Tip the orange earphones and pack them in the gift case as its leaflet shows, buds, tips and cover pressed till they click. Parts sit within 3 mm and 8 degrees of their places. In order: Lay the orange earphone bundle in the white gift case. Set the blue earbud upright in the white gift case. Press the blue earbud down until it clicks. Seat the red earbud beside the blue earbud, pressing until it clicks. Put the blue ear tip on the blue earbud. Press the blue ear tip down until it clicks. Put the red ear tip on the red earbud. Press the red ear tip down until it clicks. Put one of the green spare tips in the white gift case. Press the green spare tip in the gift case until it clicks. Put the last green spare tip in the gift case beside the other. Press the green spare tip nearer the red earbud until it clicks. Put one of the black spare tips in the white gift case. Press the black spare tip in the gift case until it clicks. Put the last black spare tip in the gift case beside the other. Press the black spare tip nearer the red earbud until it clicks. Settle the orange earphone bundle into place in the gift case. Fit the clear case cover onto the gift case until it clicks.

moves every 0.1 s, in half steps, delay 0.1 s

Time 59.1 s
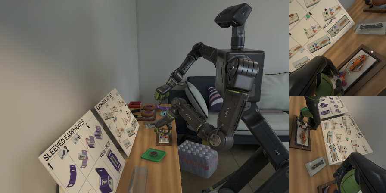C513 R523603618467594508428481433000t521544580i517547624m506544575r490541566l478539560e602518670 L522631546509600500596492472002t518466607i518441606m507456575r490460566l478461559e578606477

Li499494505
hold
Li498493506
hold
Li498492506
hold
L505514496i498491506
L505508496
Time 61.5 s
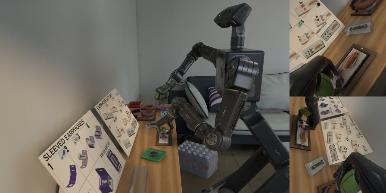C513 R522603618467594508428481433000t521544580i517547624m506544575r490541566l478539560e602518670 L525630547508600496587491451003t518466607i518439608m507456575r490460566l478461559e572603470

L498500495499534502500
L497502496502526501500
L499506497502518501500
L499508497
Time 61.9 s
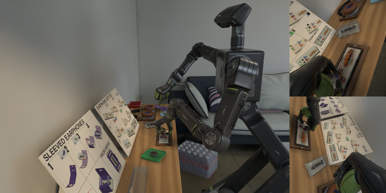C513 R522603618468594508428481433000t521544580i517547624m506544575r490541566l478539560e602518670 L524631546507600494575491435003t518466607i518439608m507456575r490460566l478461559e570601466

L501508498
L504504502500500500500
L507500504
L509498505
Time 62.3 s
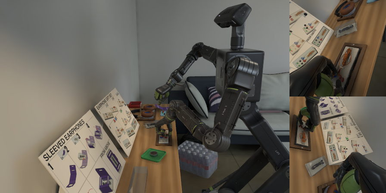C513 R522603618467594508428481433000t521544580i517547624m506544575r490541566l478539560e602518670 L524633547506600494574491434003t518466607i518439608m507456575r490460566l478461559e570601466

L510498503
L511498501
L512498500
L510498499
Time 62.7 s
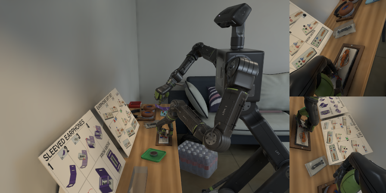C513 R522603618467594508428481433000t521544580i517547624m506544575r490541566l478539560e602518670 L526633548506600494574491434003t518466607i518439608m507456575r490460566l478461559e571601466

hold
hold
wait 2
L494496494
L489496492
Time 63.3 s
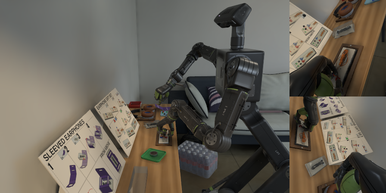C513 R522603618467594508428481433000t521544580i517547624m506544575r490541566l478539560e602518670 L526632547506600494574491434003t518466607i518439608m507456575r490460566l478461559e571601466

L486496492
L488498493
L494502494
L499504497
